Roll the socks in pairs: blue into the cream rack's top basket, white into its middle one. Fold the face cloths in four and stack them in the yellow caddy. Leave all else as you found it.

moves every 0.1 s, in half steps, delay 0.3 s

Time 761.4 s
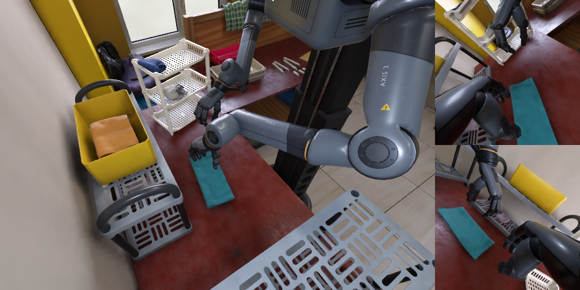C549 R488652415487598483425479438028t517525624i526569625m506569625r485569621e543574514 L489657367502599487563489423062t517492623i527414625m506414625r484414621e571574308

L502540499509520500500
L502544499511520499500
L500546500511518499500
L499546498508514498500
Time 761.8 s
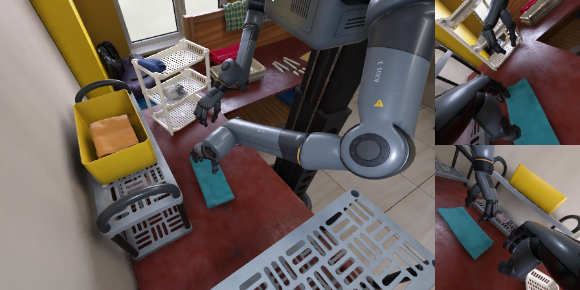C549 R488652415487598483425479438028t517525624i526569625m506569625r485569621e543574514 L489664367499600493551495414062t517493623i527414625m506414625r484414621e565572307

L498546501506510499500
R500500500 L500544500504508500500e470508521
L501536502504506500500
L500526500
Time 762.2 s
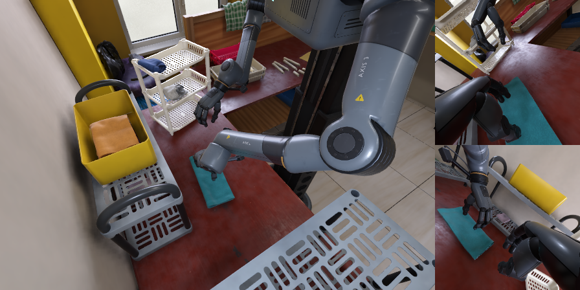C549 R488652415487598483425479438028t517525624i526569625m506569625r485569621e543574514 L489674367499600500540500408062t517493623i527414625m506414625r484414621e556571309

L500514500
hold
hold
L500502500t500496500i500502500m500503500r500503500
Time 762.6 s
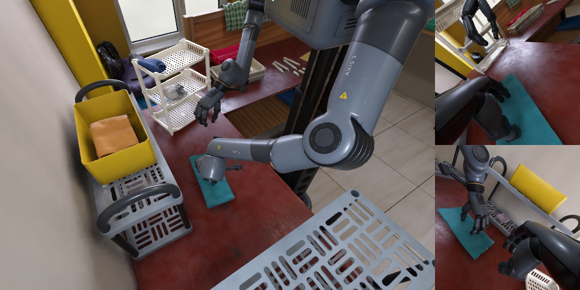C549 R488652415487598483425479438028t517525624i526569625m506569625r485569621e543574514 L489681367499600502537502407062t517493623i527414625m506414625r484414621e553573313

L500504500t500494500i500505500m500505500r500505500
hold
Lt500495500i500505500m500505500r500505500
Lt500495500i500505500m500505500r500505500
Li500505500m500505500r500505500
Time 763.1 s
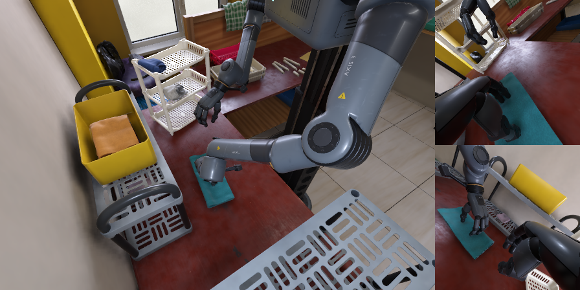C549 R488652415487598483425479438028t517525624i526569625m506569625r485569621e543574514 L489682367499600502537502407057t517490623i527417625m506417625r484417621e553573313

Lt500496500i500505500m500506500r500505500
Lt500496500i500505500m500506500r500505500
Lt500496500i500505500m500506500r500505500
Lt500495500i499505500m500506500r500505500
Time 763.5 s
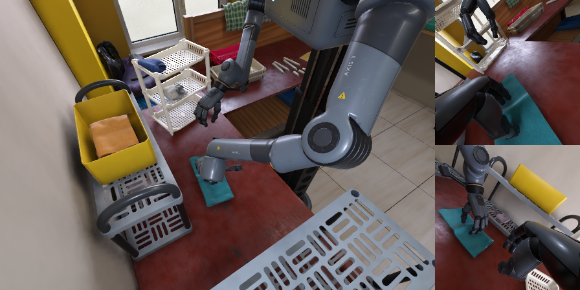C549 R488652415487598482425479438028t517525624i526569625m506569625r485569621e543574514 L489681367499600502537502407049t517487623i526421625m506421625r485422621e553573313

Li499506500m500506500r500505500
Lt500495500i499506500m500506500r500505500
Lt500495500i499506500m500506500r500505500
Lt500495500i499506500m500506500r500505500
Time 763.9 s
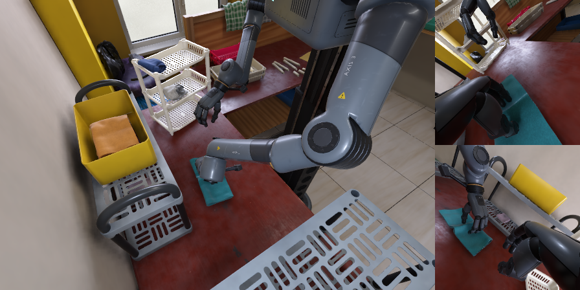C549 R488652415487598482425479438028t517525624i526569625m506569625r485569621e543574514 L489681367499600502537502407039t516483623i526427625m506428625r485429621e553573313

Lt500495500i499506500m500506500r500505500
Lt500495500i499507500m500506500r500505500
Lt500494500i499507500m500506500r500505500
Lt501494500i499507499m500506499r500505500
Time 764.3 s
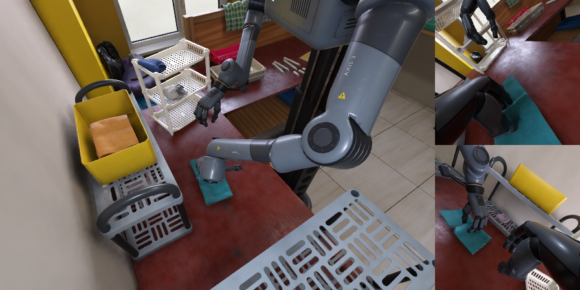C549 R488652415487598482425479438028t517525624i526569625m506569625r485569621e543574514 L489681367499600502537502407029t516480624i525434625m506434625r486434621e553573313

Lt501494500i499507499m500506499r500505500
Lt500493500i499507500m500506500r500505500
Lt500493500m500505500r500505500
Lt500492499i499507499m500506499r500505500
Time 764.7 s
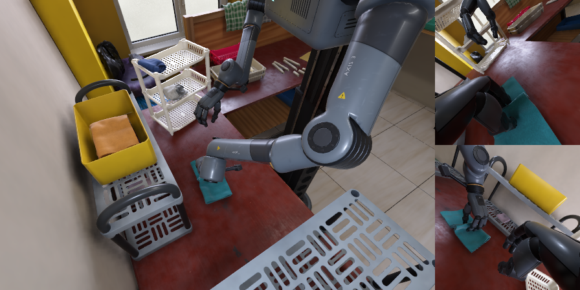C549 R488652415487598483425479438028t517525624i526569625m506569625r485569621e543574514 L489681367499600502537502407018t516475624i525441625m506441625r486440621e553573313

Lt500496499i499507498m500507499r500505500
Lr500505500
Lt501493499i500503499m500501499r500505500
Lt501485497i499506498m500502498
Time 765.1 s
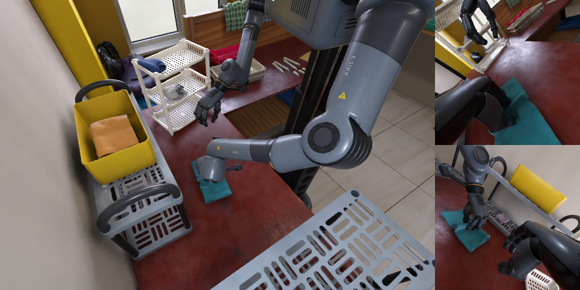C549 R488652415487598482425479438028t517525624i526569625m506569625r485569621e543574514 L489681367499600502537502407009t516472625i524446626m506446625r487446621e553573313

Lt502478494i499510496m500504497
Lt502475492i499513495m500506497
Li499513495m500507497
hold
